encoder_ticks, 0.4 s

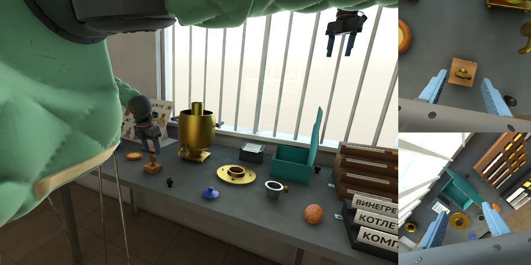R joints 103 57 -88 71 -88 103 -131, 883 -590 532, 0 0 -100, -57 -82 0, 60. L joints 83 37 -118 134 47 -74 100, 510 71 106, 26 -3 -97, -12 -99 0, 60. Torso joints 786. Base. Camera -143 -465 437, 87 41 -28, 44 -90 3
3215,2693,1045,2855,1051,3223,562,60,2991,2474,710,3571,2580,1206,3185,60,786,0,0,2048

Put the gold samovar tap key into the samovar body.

3214,2693,1045,2856,1051,3223,563,60,2985,2474,708,3567,2573,1207,3184,60,786,0,0,2048
